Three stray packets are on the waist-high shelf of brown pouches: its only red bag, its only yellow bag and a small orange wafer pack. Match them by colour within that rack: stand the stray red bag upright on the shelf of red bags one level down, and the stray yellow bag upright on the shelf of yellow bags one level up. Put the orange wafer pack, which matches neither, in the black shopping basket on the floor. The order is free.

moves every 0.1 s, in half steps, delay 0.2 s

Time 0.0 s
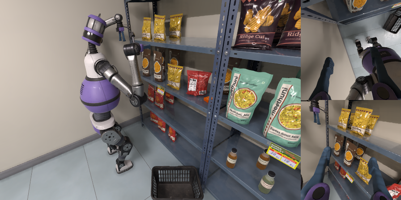C529 R478536521523507597597506477100e467612461 L415536660500600500554500416100e339506665

hold
R513504501497504499500
R531508503493510500500
R550516507487516502500
R568524508481522500500
R575532505479526502500
R578540501481528503500
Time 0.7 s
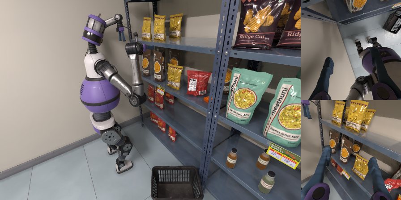C529 R486538522532515594594504467100e466610459 L415536660500600500554500416100e339506665

R577546500482530505500
R574552496483530507500
R572558493486530507500
R571562491487530509500
R568566491488530510500
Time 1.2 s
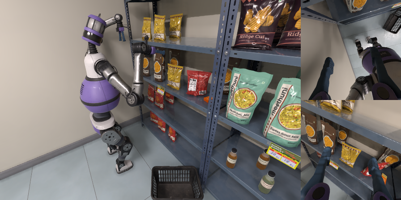C529 R507551522553532578582500443100e463607453 L415536660500600500554500416100e339506665

R566568487488532510500
R566570487488532510500
R565570490491532511500
R567570492493532512500
R568568494493532512500e508496504
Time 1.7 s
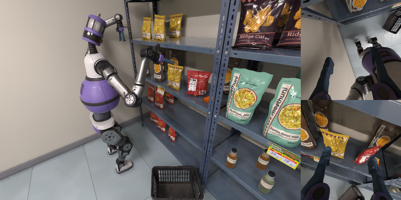C529 R526569519569546556563500422100e460608450 L415536660500600500554500416100e339506665

R567566496493534512500e517494511
R567564499494534509500e521494517
R567560504496532508500e526500528
R567556506498530508500
R555546507499526506500
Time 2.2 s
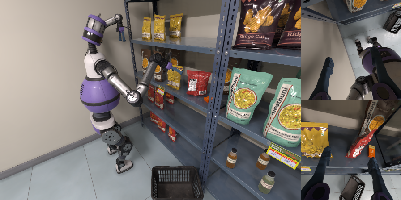C529 R545588518577557529536499407100e463606452 L415536660500600500554500416100e339506665

R540532507499520503500
R522516505501512502500
R507506503
hold
hold
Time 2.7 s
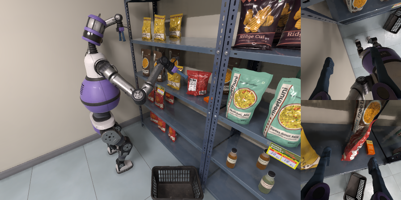C529 R556597519578560515518500402100e469608461 L415536660500600500554500416100e339505665

R503500501
R519504500500502500500
R536508500500504500500
R548510500500504500500
R555510500500504500500
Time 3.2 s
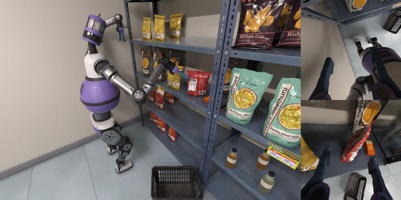C529 R559598519578560514517500402100e470608462 L415536660500600500554500416100e339505665

R557510499499506498500
R553510501499506498500
R544508502
R533506500502502499500
R518504498
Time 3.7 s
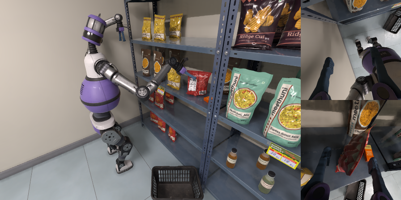C529 R574601519579561510513500401100e475607470 L415536660500600500553500416100e339505665

hold
hold
R500500500500500500460
R500500500500500500460
R500500500500500500460
hold
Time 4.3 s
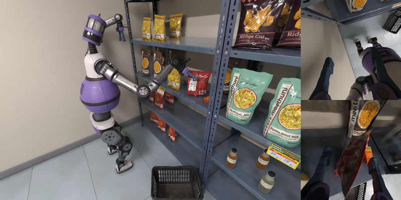C529 R577602519579560510512500401100e476607473 L415536660500600500554500416100e339505665

R500500500500500500460
R500500500500500500460
R500500500500500500460
R500500500500500500470
hold
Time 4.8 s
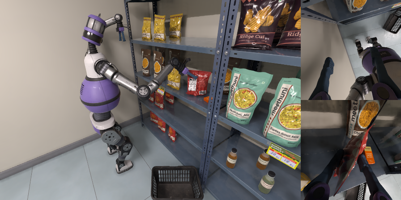C529 R577602519579560510512500401026e476607473 L415536660500600500554500416100e339505665

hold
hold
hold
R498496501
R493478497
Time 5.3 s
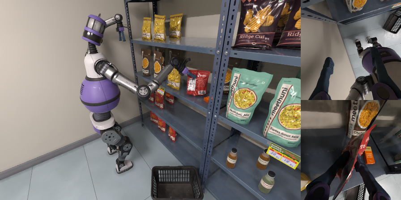C529 R577602519579560510512500401008e476607473 L415536660500600500554500416100e339505665

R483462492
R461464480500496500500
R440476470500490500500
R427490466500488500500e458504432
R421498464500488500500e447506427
